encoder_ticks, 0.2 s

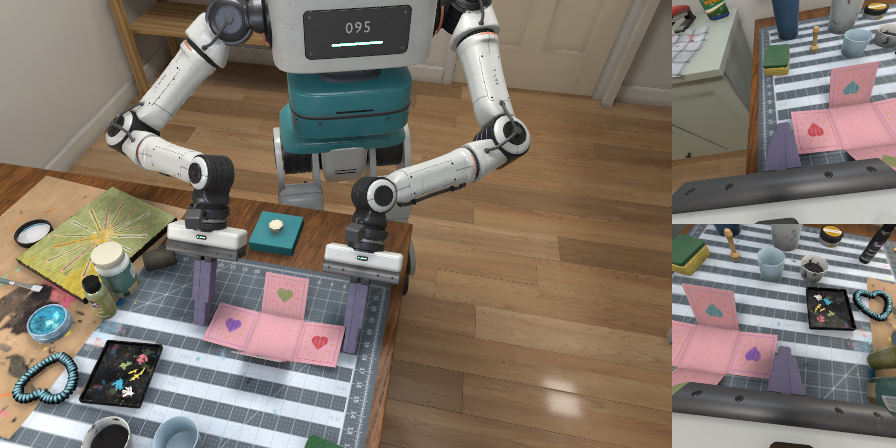R joints 26 49 -32 116 -154 87 59, 527 -335 23, 55 -20 -81, -34 -94 0, 0. L joints 60 6 -76 80 -157 66 55, 618 -79 23, 66 -24 -71, -35 -94 0, 0. Torso joints 270. Base. Camera 1038 -154 767, -69 8 -72, 13 99 -1
2346,2609,1679,3372,297,3040,2716,0,2733,2120,1187,2958,264,2794,2675,0,270,0,0,2048

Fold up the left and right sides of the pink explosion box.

2352,2599,1673,3366,290,3043,2716,0,2735,2113,1179,2952,262,2792,2683,0,269,0,0,2048
